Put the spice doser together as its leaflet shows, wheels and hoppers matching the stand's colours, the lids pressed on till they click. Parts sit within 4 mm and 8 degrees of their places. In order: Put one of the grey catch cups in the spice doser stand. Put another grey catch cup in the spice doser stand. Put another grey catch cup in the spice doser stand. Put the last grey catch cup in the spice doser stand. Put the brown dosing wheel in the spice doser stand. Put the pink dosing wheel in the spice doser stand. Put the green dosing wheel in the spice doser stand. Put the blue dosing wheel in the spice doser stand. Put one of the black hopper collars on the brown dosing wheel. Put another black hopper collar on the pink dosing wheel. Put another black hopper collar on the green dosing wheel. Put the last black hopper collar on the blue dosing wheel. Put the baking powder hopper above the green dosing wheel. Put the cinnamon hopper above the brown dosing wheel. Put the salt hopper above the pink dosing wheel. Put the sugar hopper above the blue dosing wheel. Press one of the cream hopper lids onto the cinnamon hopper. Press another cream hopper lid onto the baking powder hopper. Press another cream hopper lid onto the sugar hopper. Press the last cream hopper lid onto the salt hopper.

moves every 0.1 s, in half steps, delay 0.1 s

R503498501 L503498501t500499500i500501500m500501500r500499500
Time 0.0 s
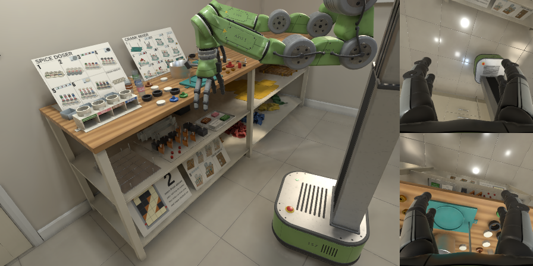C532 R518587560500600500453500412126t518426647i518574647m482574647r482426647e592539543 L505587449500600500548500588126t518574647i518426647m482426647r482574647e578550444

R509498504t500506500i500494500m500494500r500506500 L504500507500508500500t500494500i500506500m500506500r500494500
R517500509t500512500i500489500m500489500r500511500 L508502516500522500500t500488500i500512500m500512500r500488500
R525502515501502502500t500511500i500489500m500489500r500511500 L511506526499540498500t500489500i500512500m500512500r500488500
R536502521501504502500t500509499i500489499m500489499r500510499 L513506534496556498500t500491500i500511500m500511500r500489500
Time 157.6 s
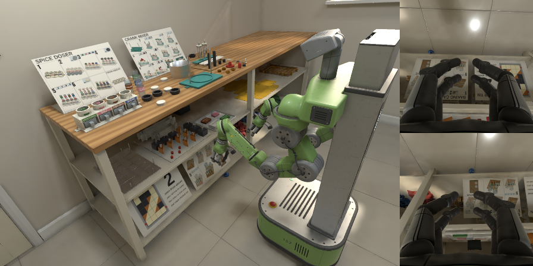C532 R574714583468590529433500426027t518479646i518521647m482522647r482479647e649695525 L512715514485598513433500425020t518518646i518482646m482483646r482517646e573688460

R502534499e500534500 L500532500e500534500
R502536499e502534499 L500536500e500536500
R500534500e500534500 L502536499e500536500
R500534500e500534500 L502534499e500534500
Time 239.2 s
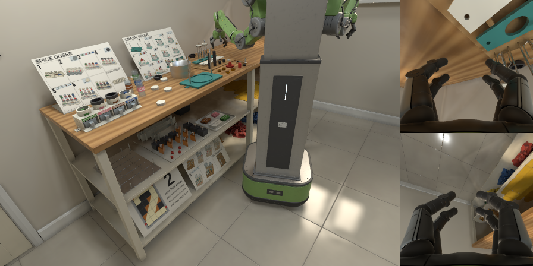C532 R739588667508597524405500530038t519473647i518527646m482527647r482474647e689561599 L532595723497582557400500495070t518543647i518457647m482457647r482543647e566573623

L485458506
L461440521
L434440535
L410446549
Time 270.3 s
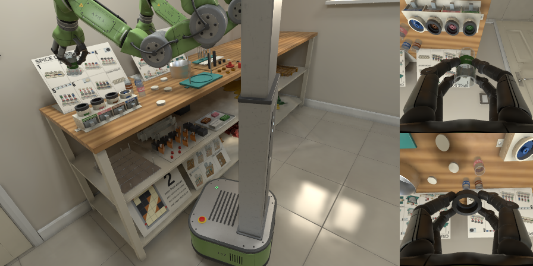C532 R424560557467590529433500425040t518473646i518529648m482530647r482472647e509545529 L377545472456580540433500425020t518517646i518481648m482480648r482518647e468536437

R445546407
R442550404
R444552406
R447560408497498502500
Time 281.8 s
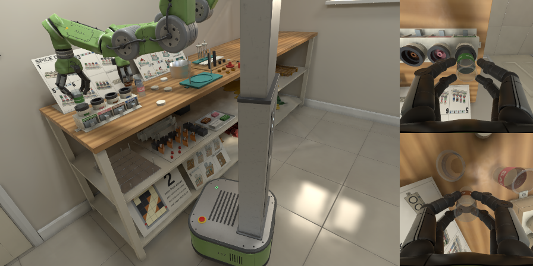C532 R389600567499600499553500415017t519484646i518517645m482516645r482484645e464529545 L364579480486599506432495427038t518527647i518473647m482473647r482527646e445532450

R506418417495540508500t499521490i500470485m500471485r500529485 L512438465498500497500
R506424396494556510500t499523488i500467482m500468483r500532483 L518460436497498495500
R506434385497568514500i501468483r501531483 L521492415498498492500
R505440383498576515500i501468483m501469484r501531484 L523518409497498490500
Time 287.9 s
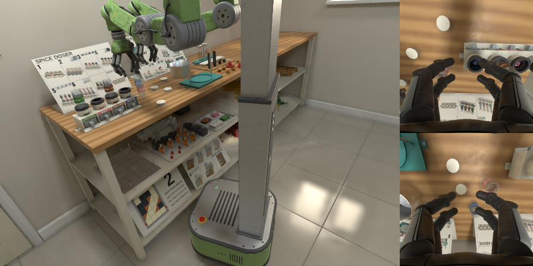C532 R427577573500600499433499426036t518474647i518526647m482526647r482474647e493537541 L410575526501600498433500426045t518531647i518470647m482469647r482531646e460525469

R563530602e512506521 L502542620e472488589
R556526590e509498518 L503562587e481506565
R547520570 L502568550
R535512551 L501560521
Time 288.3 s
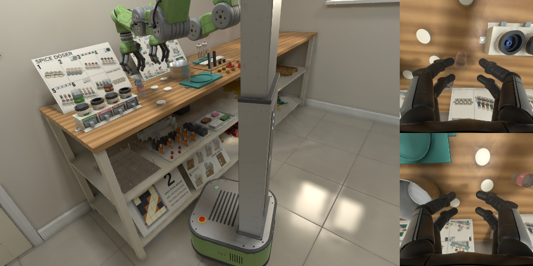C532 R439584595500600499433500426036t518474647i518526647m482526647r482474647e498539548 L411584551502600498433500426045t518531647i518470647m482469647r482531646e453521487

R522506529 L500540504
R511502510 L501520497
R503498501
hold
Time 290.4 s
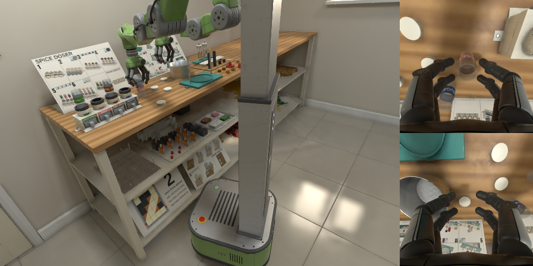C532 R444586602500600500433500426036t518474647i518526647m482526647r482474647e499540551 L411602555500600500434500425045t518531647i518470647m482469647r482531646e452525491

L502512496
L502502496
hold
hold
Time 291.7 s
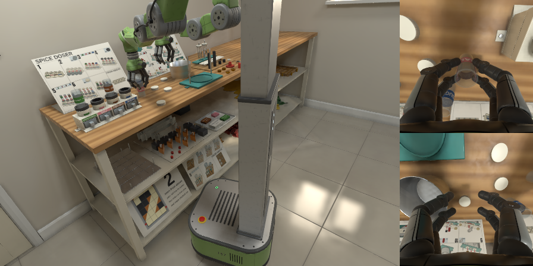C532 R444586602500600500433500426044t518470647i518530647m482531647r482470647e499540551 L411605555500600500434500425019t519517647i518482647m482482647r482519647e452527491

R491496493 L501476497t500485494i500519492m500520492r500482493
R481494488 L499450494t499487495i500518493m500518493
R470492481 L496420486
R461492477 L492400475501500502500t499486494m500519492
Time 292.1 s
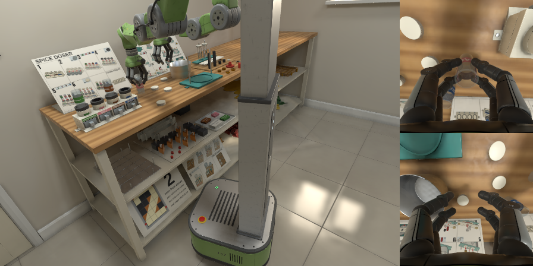C532 R441586601500600500433500426044t518470647i518530647m482531647r482470647e498539551 L410599554500600500434500425016t519516646i518484646m482484646r482517646e453526490

R451490473 L482382457502500503500t499485493i500520491m500520491r500481492
R447488469 L472378438502500503500t499484493i500522490m500522491r500479491
R444488468 L463386419503500505500
R442488469 L456396407506500506500m500522490
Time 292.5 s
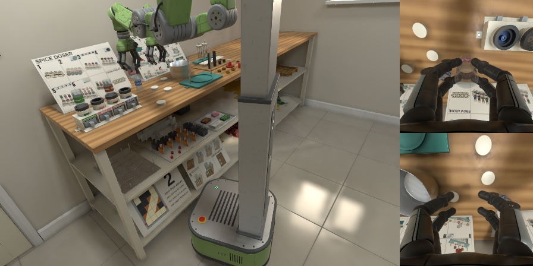C532 R431584596501600500433501426044t518470647i518530647m482531647r482470647e492538551 L406576545497600503434500425016t519516646i518484646m482484646r482517646e454522483

R443488471 L452410396507500508500
R445488470 L449418391509502511500
R445492470e477492500 L446430383510502513500e499506436
R445494470 L444440380510500513500
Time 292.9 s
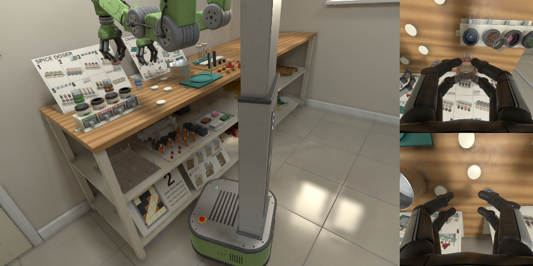C532 R419582591501600500433501426044t518470647i518530647m482531647r482470647e485535551 L396558525489599510433500426016t519516646i518484646m482484646r482517646e455520469

R442500469 L441464374509500511500
R443504471501498502500 L439492375509500511500
R447516474 L447542387508500509500
R452526475 L458582411504500507500
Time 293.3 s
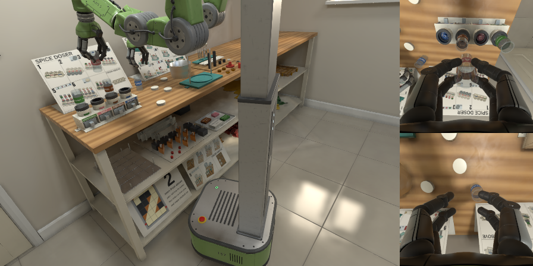C532 R407583585501600500434501425044t518470647i518530647m482531647r482470647e476532551 L383552501481597518433501426016t519516646i518484646m482484646r482517646e455523455

R467534480 L476602444500500504500
R482538490 L491598473m501521491r501480491
R495534496 L499580491
R500524500 L502556496
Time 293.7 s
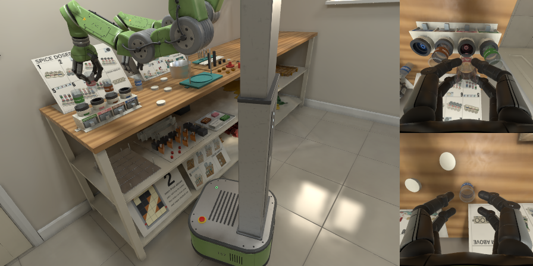C532 R400590581501600500434501425044t518470647i518530647m482531647r482470647e471533550 L378572491479596519433500426016t519516646i518484646m482484646r482517645e458535448

R502512499 L503530498
hold
hold
hold
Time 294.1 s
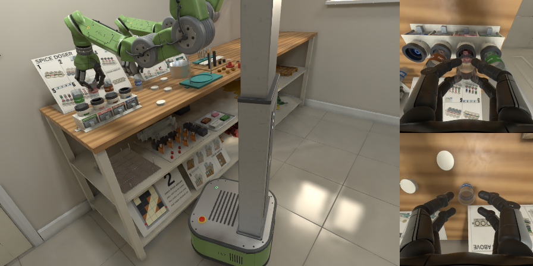C532 R400593581500600500434500425044t518470647i518530647m482531647r482470647e471534550 L378578491479596519433500426016t519516646i518484646m482484646r482517645e459539448

hold
hold
R504498502 L503498501
L504498502
Li501522490m501522491r501479491
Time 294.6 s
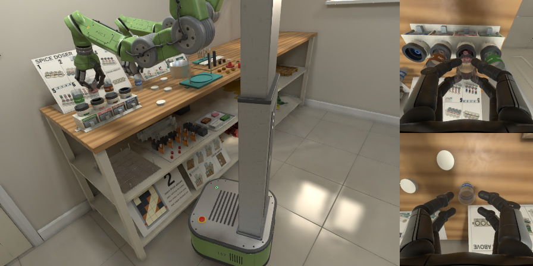C532 R400593582500600500434500425044t518470647i518530647m482531647r482470647e471534550 L378578491479596519433500426016t519516646i518484646m482484646r482517645e459539448

R503498498
hold
Li501522490m501522491r501479491
R502508499 L502504499i501522490m501522490r501480491
R501526495 L502512496502500499500i501521491m501522491r501480491
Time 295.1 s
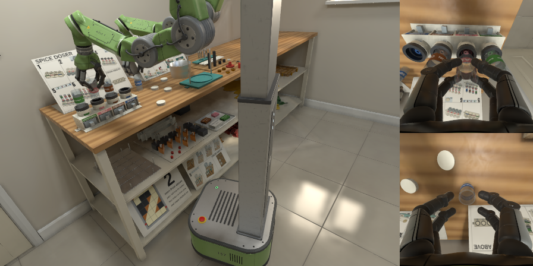C532 R401593582500600500434500425044t518470647i518530647m482531647r482470647e471535550 L379578491479596519433500426016t519516646i518484646m482484646r482517645e459539448

R503540493 L507514491i501521491m501521491r501480491
R501546495498500501500 L512510488i501521491m501521491r501480491
R502542499 L508504493496500493500i501521490m501521490r501480491
R504534500 L496502505484500481500i501522490m501522490r501480491
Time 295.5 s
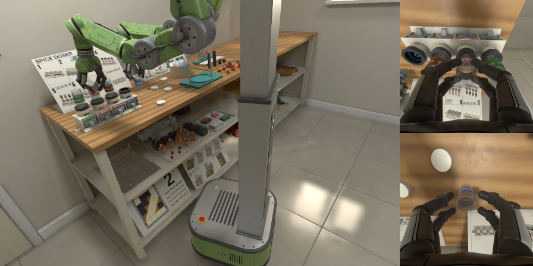C532 R400601581500600500434500425044t518470647i518530647m482531647r482470647e471537550 L380581490480596519433501426016t519516646i518484646m482483646r482517645e461540447

R502520499 L485502514475500473500i502522490m502522491r501480491
R500510500 L479502520473500470500i502522490m502522491r502479491
L482506517479500477500i502522490m502522491r502479491
L491514508489500490500i502522490m502522491r502479491
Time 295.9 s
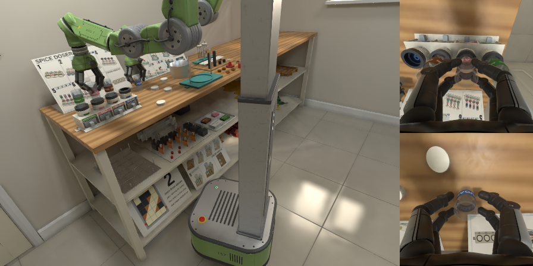C532 R400605581500600500434500425044t518470647i518530647m482531647r482470647e471538550 L377582492498600503433501426016t519516646i518484646m482484646r482517645e449532454

R505496497 L501516502i502522490m502522490r502479491
Lt498484493i502522490m502522490r502479491
Li502522490m502522490r502480491
L502500499500500500500i502522490m502522490r502479491
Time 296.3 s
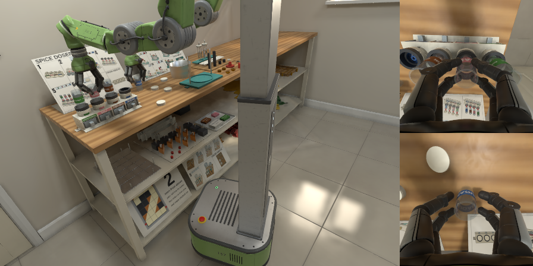C532 R401605581500600500434500425044t518470647i518530647m482531647r482470647e472538550 L376584493500600501433501426016t519516646i518484646m482483646r482517645e445529457

Li502522490m502522490r502479491
Li502522490m502522490r502479491
Li502522490m502522490r502479491
Rt500504500i500497500m500497500r500503500 Lt499488495i501517493m501517493r501484493
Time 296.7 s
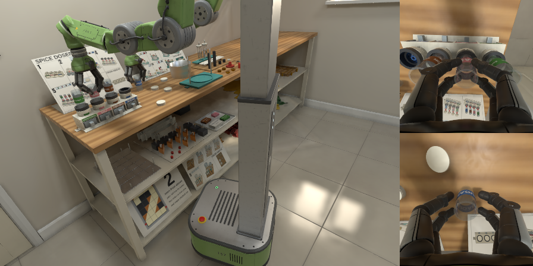C532 R400605581500600500434500425044t518470647i518530647m482531647r482470647e471538550 L376584493501600500433501426016t519516646i518484646m482483646r482517645e444529457

Rt500509500i500491500m500491500r500509500 Lt500496498i500506498m500506498r500494498
Rt500513500i500488500m500487500r500512500 Lt500501500i500499500m500499500r500501500
Rt500506500i500489500m500488500r500511500 Lt500501500i500499500m500499500r500501500
Rt500506500i500494500m500494500r500506500 Lt500501500i500499500m500499500r500501500
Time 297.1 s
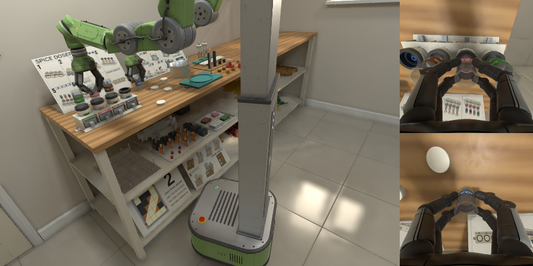C532 R401605581500600500434500425025t518480647i518521647m482522647r482479647e471538550 L376584493500600500433501426019t519517646i518482646m482482646r482519646e444529457

Rt500506498i500493498m500493498r500507498 Lt500502500i500498500m500498500r500502500
Rt500517493i500480491m500480491r500520491 Lt500506500i500494500m500495500r500506500
Rt500523489i500469484m500469484r500531484 Lt499509500i500492500m500492500r500509500
Rt500519491i500474487m500474487r500525488 Lt499507500m500494500r500507501
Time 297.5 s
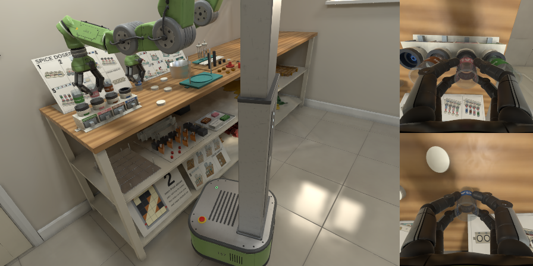C532 R400605581500600500434500425017t518484646i518517646m482517646r482484646e471538550 L376584493501600500433501426027t519522646i518478646m482478646r482522646e444529457

Rt500517492i500476488m500475488r500523489 Lt500503500i500497500m500497500r500502501
R503494498i500476489m500476489r500522490 L503496498
R502478496t499517492i500475488m500475488r500523489 L503482498t500499500
R502458492t499518492i500474488r500524488 L502464499
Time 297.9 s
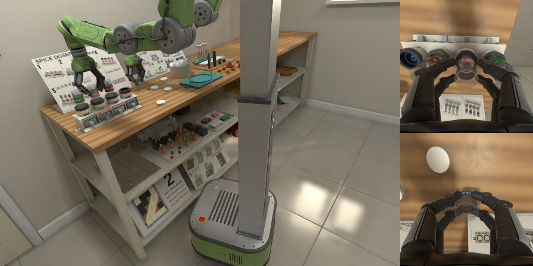C532 R401605581500600500434500425016t519485646i518517646m482517646r482484645e471538550 L376584493501600500433501426037t519527646i518474646m482474646r482526647e444529457

R504436472503500501500 L501440497
R506430455504500502500 L504430495
R503448463 L504448495
L502478496
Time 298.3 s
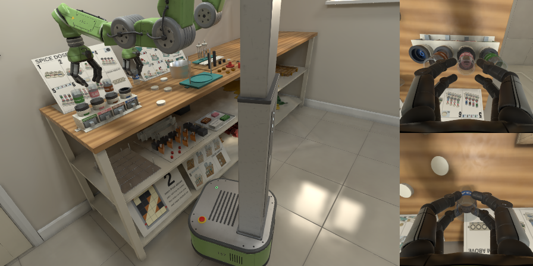C532 R401593575498600501434500425016t519485646i518517646m482517646r482484645e474538547 L376572493500600501433501425036t518526646i518474646m482474646r482526647e444524457

hold
hold
hold
hold
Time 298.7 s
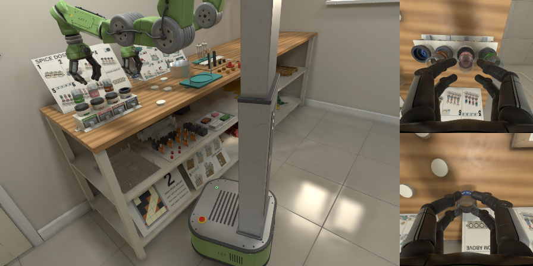C532 R400592575499600501434500425016t519485646i518517646m482517646r482484645e473537546 L376571492501600500433501426036t518526646i518474646m482474646r482526647e444523457

R507468456502500503500 L510474471t500506500i500494500m500494500r500506500
R508440412507500508500 L514456442t500507500e511496475
R507428384512500512500 L518478417r500506500e520512463
R509436378512500512500e515500463 L521520406t500502500e526530459
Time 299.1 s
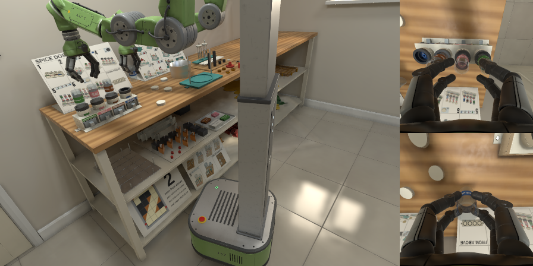C532 R401585564495600504433500425016t519485646i518517646m482517646r482484645e476538541 L377566486500600501433500426046t518531646i518469646m482469646r482531647e446522454

R508446377512500512500e525510441 L519552407
R505454376513500513500e525508441 L515564416
R505462376511500514500e525502441 L515568424
R505470380510500513500e517502446 L517568427498500501500e516532481
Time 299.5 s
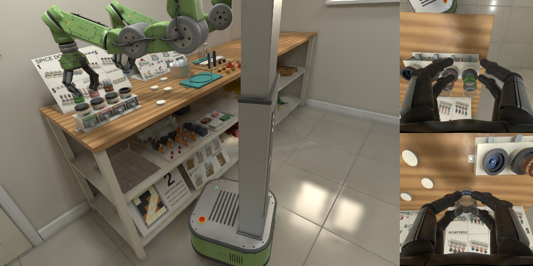C532 R402574539485598513433500425016t519485646i518517646m482517646r482484645e483540529 L381577468500600501433501426048t518532646i518468646m482468646r482532647e452530446

R508492393508500509500i501475488m501475488r501524489e508500470 L516564437e527542475
R508514412506500506500 L514558450
R505532446 L509548469
R503536477 L504534484
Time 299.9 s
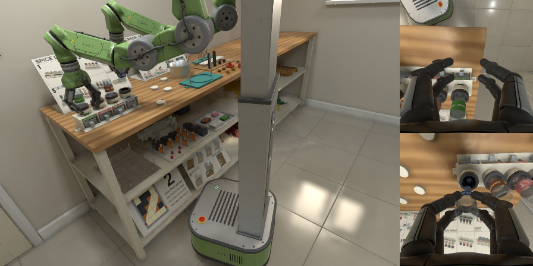C532 R403574519480596519433501425016t519485646i518517646m482517646r482484645e487541519 L383590456500600501433501426048t518532646i518468646m482468646r482532647e458539440

R501526497498500501500i501475488m501475488r501524489 L501520495
Ri501475488m501475488r501524489
Ri501475488m501475488r501524489
Ri501475488m501475488r501524489
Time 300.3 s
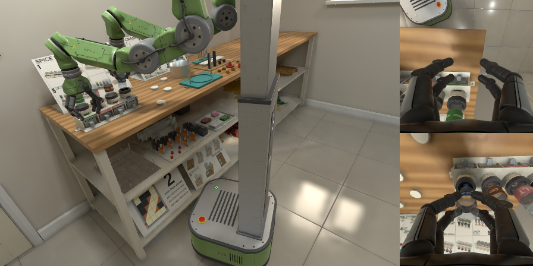C532 R402578518479596519433500426016t519485646i518517646m482517646r482484645e487544518 L383594454500600501433501426048t518532646i518468646m482468646r482532647e458541440

Ri501475488m501475488r501524489
Ri502475488m502475488r502524489
R504500500i502475488m502475488r502524489
R507504500i502475488m502475488r502524489
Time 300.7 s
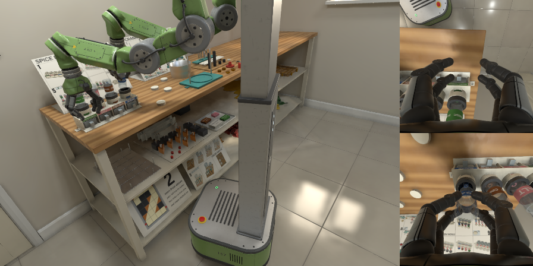C532 R403578518479596519433500425016t519485646i518517646m482517646r482484645e488544518 L383593454500600501433500425048t518532646i518468646m482468646r482532647e459541440

R510508501499500503500t498517492i502475488m502475488r502524489
R507510500i502475488m502475488r502524489
R508508498i502475488m502475488r502524489
R512506493499500498500t499518492i502474488m502474488r502524489
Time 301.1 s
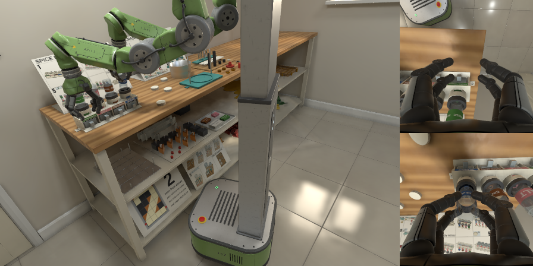C532 R404580518478596518433499425016t519485646i518517645m482517646r482484645e489545519 L383593454500600500433500425048t518532646i518468646m482468646r482532647e459541440

R509502495493500492500i502474487m502474487r502524488
R496500505484500481500i502474487m502474487r502524488
R486504515476500472500i502474488m502474488r502524489
R480506521473500470500i502474488m502474488r502524489
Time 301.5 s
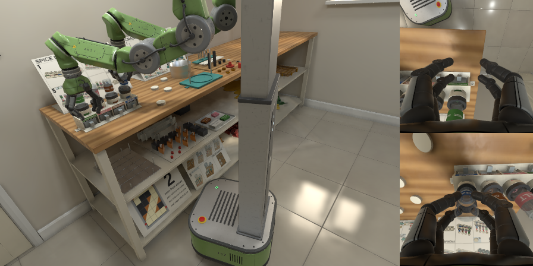C532 R404581517486598512433500426016t519485646i518517645m482517646r482484645e487544519 L383593454500600501433500425048t518532646i518468646m482468646r482532647e459541440

R484510519478500478500i502474488m502474488r502524489
R491514512489500490500i502474488m502475488r502524489
R500514504496500498500i502474488m502475488r502524489
Ri502475488m502475488r502524489
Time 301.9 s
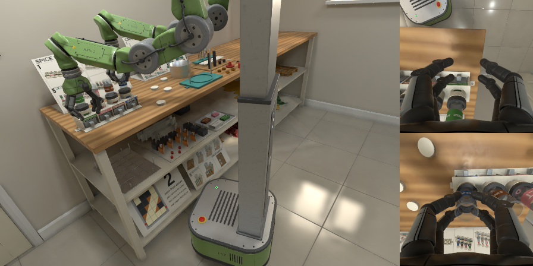C532 R401584520500600500433500426016t519485646i518517645m482517646r482484645e477538523 L383594454500600500433500426048t518532646i518468646m482468646r482532647e459541440

R504500500i502475488m502475488r502524489
Ri502475488m502475488r502524489
R501500502i502474488m502475488r502524489
Ri502474488m502475488r502524489
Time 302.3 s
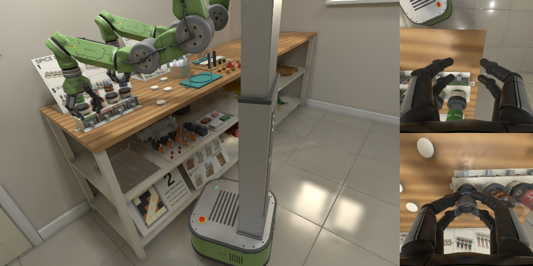C532 R401584520500600499433499426016t519485646i518517645m482517646r482484645e477538523 L383593454500600501433500425048t518532646i518468646m482468646r482532647e459541440

Ri502474488m502475488r502524489
R502500503i502474488m502475488r502524489
Ri502474488m502475488r502524489
Ri502474488m502475488r502524489
Ri502474488m502475488r502524489
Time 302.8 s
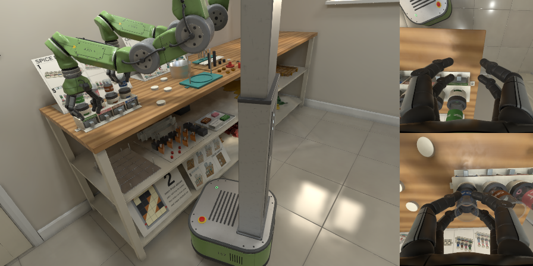C532 R401584520500600499433499426016t519485646i518517645m482517646r482484645e477538523 L383593454500600501433500425048t518532646i518468646m482468646r482532647e459541440

Ri502474488m502475488r502524489
Rt499514494i502480492m502481492r502518492
Rt500505498i501493498m501493498r501506498
Rt500499500i500501500m500501500r500499500
Rt500499500i500501500m500501500r500499500
R504502502t500498500i500501500m500501500r500499500
Rt500498500i500501500m500501500r500498500
Rt500494500i500505500m500505500r500494500
R503500501t499492500i500507500m500507500r500492500
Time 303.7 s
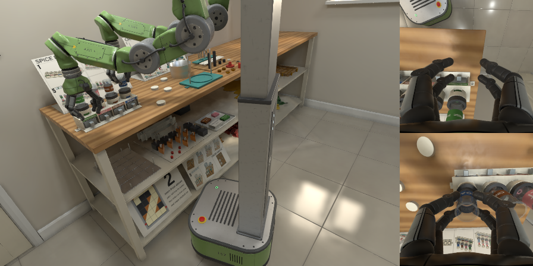C532 R401585520500600499433499426022t519481646i518520646m482520646r482481646e477538523 L383593454500600501433500425048t518532646i518468646m482468646r482532647e459541440

Ri500508500m500507500
Rt500497500i500503500m500503500r500497500
R503494501r500499501 L507498503
R503476501 L514498512
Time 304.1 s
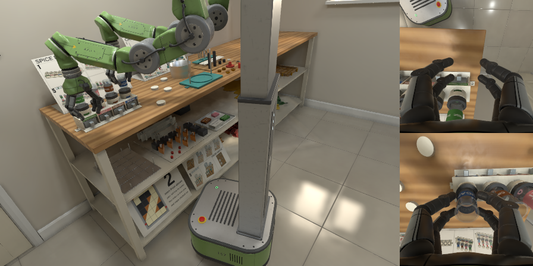C532 R401585520500600499433499426037t518474646i518527646m482526646r482474646e477538523 L383593454500600500433500425048t518532646i518468646m482468646r482532647e459541440

R503452501 L524500525
R505424509 L539500542
R508410514500498500500 L547500551
R507434512 L536498537
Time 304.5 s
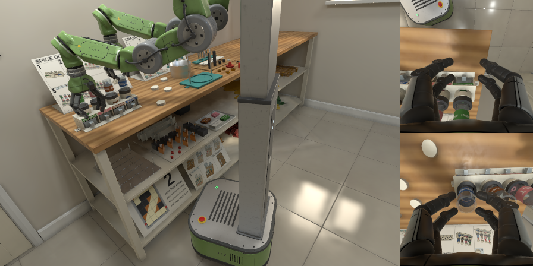C532 R401576521500600499433499426036t519474646i518526646m482526646r482474647e476534524 L387594459500600500433500425048t518532646i518468646m482468646r482532647e462542440

L516498516
hold
R500500500
hold
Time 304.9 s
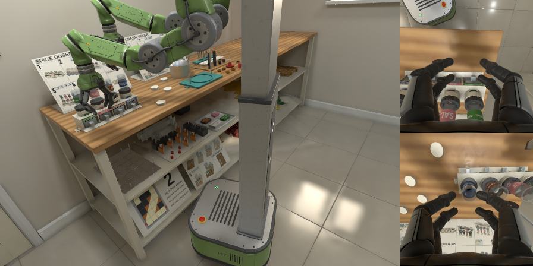C532 R402568522499600499434499425036t519474646i518526646m482526646r482474647e475529524 L392593464500600500433500425048t518532646i518468646m482468646r482532647e465542441

L502498499
R504496500
R506496499
hold
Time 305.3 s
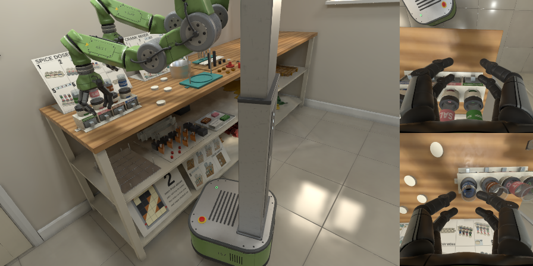C532 R401568522500600499434499425036t519474646i518526646m482526646r482474647e475529524 L391594463500600500433500425048t518532646i518468646m482468646r482532647e465542441

hold
hold
R518502550500492500500t500494501i500506501m500506501r500494500e517490520 L527500530e498502501
R537506597500482500500 L555500560
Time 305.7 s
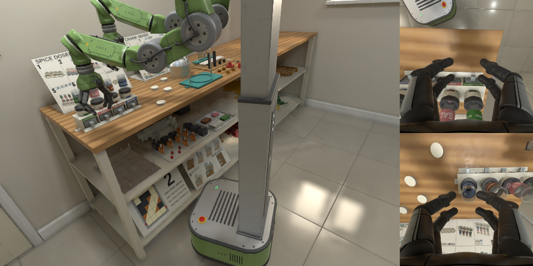C532 R402568522500600499434499425036t519474646i518526646m482526646r482474647e476529524 L391594463500600500433500425048t518532646i518468646m482468646r482532647e465542441

R549520625500476500500i500505500m500505500 L572500578
R551534628500472500500t500498500 L573500580
R548538627500468500500 L571498579
R544540625502466499500m500501500 L567500577
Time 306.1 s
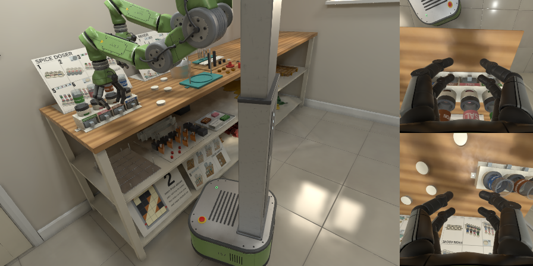C532 R409572544500600499446499416047t519468647i518532647m482532647r482468647e483530532 L403594477499600500433500425048t518532646i518468646m482468646r482533647e472542443

R543540623503464501500 L566502575
R544540620503464501500 L566504575
R545540622503464501500 L567504574
R546540624502464499500 L569506576
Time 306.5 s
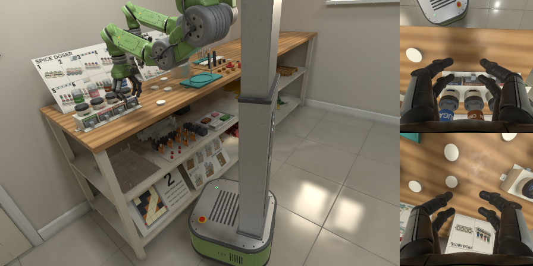C532 R418580569500600499469499405048t519468647i518532646m482532647r482468647e488533541 L417594493499600500433499425048t518532646i518468646m482468646r482533647e477542444

R546538624503466501500 L569510576
R546540624503468501500 L569514576
R544544620503472501500 L566520572
R540548614503478501500 L562526568
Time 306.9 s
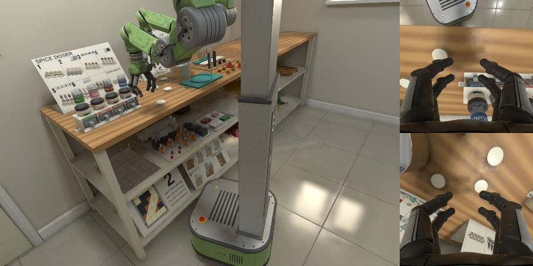C532 R427589595500600499493499400048t519468647i518532646m482532647r482468647e490534551 L430596509499600500433499425048t518532646i518468646m482468646r482533647e478541448

R531562584503486501500 L552536555
R520572553503492501500 L538542540
R511568522503496501500 L522540522
R503550505 L510532508
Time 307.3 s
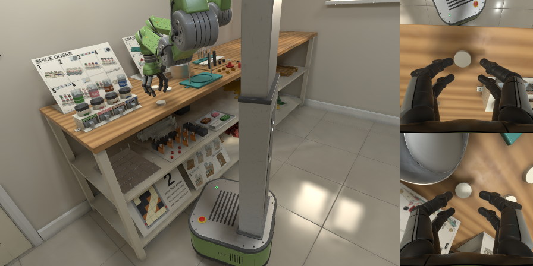C532 R433602614500600499505499400048t519468647i518532646m482532647r482468647e489536561 L441604521500600499433499425048t518532646i518468646m482468646r482533647e479542453

R500526496 L504520500
hold
R500500496
hold
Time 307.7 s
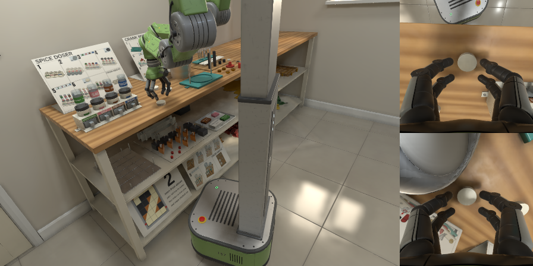C532 R434609615500600500505500400048t519468647i518532646m482532647r482468647e489538561 L442608522500600500433500425048t518532646i518468646m482468646r482533647e479544454

R501498497
L501500497
L500500496
L499500494
hold
